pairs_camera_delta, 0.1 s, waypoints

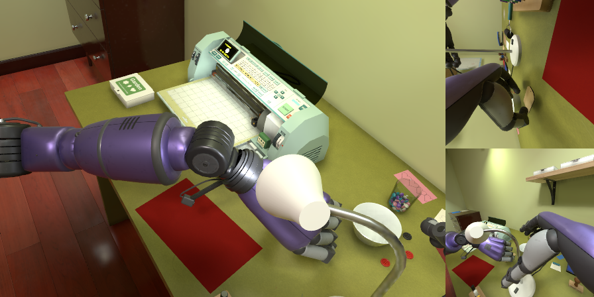R 250 191 493, -48 5 88, 60 -71 37, 168, tips 26 -18 216, 37 182 218, 7 183 219, -22 184 213, -49 181 180. L 212 182 871, 57 23 79, -53 -63 57, 33, tips 27 -40 203, 27 -124 205, 11 -76 130, -17 -70 115, -37 -68 104. Camera 755, 7 -71 -70

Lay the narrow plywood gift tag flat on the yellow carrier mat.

R: position x=+0 y=+0 z=+0 rotation rx=+0.0 ry=+0.0 rz=-0.1 | L: position x=+1 y=+6 z=+6 rotation rx=-0.2 ry=-0.2 rz=-0.1 grip=-1 thumb thumb_x=+0 thumb_y=+0 thumb_z=+0 index index_x=+0 index_y=+0 index_z=+0 middle middle_x=+0 middle_y=+1 middle_z=+0 ring ring_x=+0 ring_y=+0 ring_z=-1 little little_x=+0 little_y=+0 little_z=+0
